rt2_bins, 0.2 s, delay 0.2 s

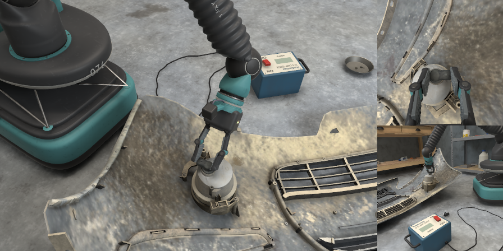R 662 -48 252, 2 -67 -74, -100 -3 0, 38. Camera 872 -423 855, -38 55 -75, 83 55 -1

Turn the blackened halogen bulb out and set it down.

0 127 127 128 128 128 150 181
